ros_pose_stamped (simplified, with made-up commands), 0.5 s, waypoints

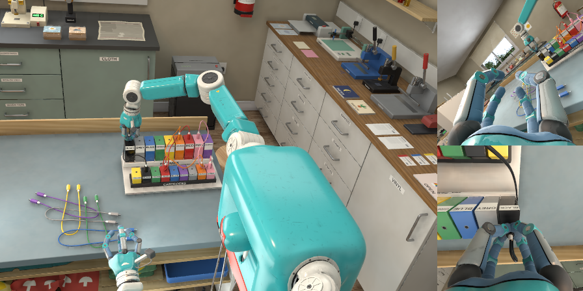R 347 -703 135, 5 -8 -100, 71 -70 10, 4, tips 0 -5 121, 5 0 121, 0 12 122, -13 0 122. L 414 -151 183, 8 -96 25, -100 -8 0, 29, tips 0 21 123, 22 0 123, 0 -22 123, -22 0 123. Base. Camera 463 745 1123, -26 -78 -56, -96 24 12
right_pose: {position: {x: 0.3468, y: -0.7033, z: 0.1347}, orientation: {x: 0.922, y: 0.384, z: 0.008, w: 0.049}}
right_gripper: {position: 0.0037}
right_thumb: {thumb_x: 0.0000, thumb_y: -0.0047, thumb_z: 0.1205}
right_index: {index_x: 0.0048, index_y: 0.0000, index_z: 0.1212}
right_middle: {middle_x: 0.0000, middle_y: 0.0124, middle_z: 0.1223}
right_ring: {ring_x: -0.0125, ring_y: 0.0000, ring_z: 0.1221}
left_pose: {position: {x: 0.4144, y: -0.1507, z: 0.1833}, orientation: {x: 0.450, y: -0.414, z: 0.583, w: 0.535}}
left_gripper: {position: 0.0294}
left_thumb: {thumb_x: 0.0000, thumb_y: 0.0213, thumb_z: 0.1227}
left_index: {index_x: 0.0215, index_y: 0.0000, index_z: 0.1234}
left_middle: {middle_x: 0.0000, middle_y: -0.0215, middle_z: 0.1230}
left_ring: {ring_x: -0.0217, ring_y: 0.0000, ring_z: 0.1233}
base: {forward: 0.0000, left: 0.0000, turn_left: 0.000}

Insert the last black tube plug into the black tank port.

right_pose: {position: {x: 0.3468, y: -0.7027, z: 0.1354}, orientation: {x: 0.922, y: 0.384, z: 0.009, w: 0.049}}
right_gripper: {position: 0.0106}
right_thumb: {thumb_x: 0.0000, thumb_y: -0.0092, thumb_z: 0.1206}
right_index: {index_x: 0.0086, index_y: 0.0000, index_z: 0.1215}
right_middle: {middle_x: 0.0000, middle_y: 0.0161, middle_z: 0.1223}
right_ring: {ring_x: -0.0161, ring_y: 0.0000, ring_z: 0.1220}
left_pose: {position: {x: 0.4142, y: -0.1503, z: 0.1831}, orientation: {x: 0.450, y: -0.414, z: 0.583, w: 0.535}}
left_gripper: {position: 0.0295}
left_thumb: {thumb_x: 0.0000, thumb_y: 0.0214, thumb_z: 0.1227}
left_index: {index_x: 0.0217, index_y: 0.0000, index_z: 0.1233}
left_middle: {middle_x: 0.0000, middle_y: -0.0212, middle_z: 0.1231}
left_ring: {ring_x: -0.0216, ring_y: 0.0000, ring_z: 0.1234}
